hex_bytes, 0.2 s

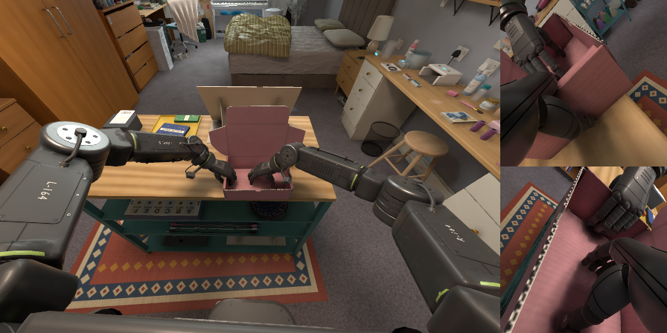R 47 586 416, 4 100 0, -97 4 24, 73, tips 13 -4 104, 18 82 106, 3 82 105, -10 82 102, -23 82 89. L -96 586 419, 2 100 1, -100 2 4, 4, tips 13 -37 103, 18 -54 104, 3 -54 103, -11 -54 101, -23 -58 92. Base. Camera 1402, 0 76 65, 100 0 0

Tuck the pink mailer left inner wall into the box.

8047FC7FD80080080002780080080080080080080080080080080080080080080080481984C800800800FF47F28378358017D78117FF7F17F58067E280C7FF81A800800800800
